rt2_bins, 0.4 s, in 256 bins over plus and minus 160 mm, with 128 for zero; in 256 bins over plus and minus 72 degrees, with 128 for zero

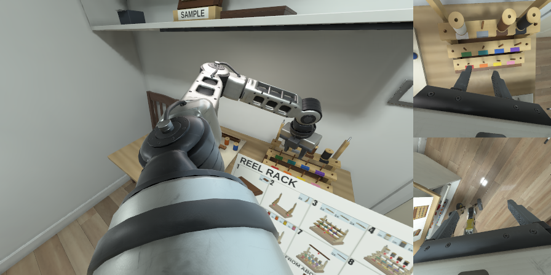R 386 -314 264, 0 0 -100, 0 -100 0, 110. L 466 422 184, 29 14 -94, 45 -89 1, 46. Base. Head 80 37. Camera 55 86 561, 14 79 -60, 98 -17 0

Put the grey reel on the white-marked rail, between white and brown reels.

0 128 128 128 128 128 128 0 99 129 125 129 126 121 149 128 128 128 128 128
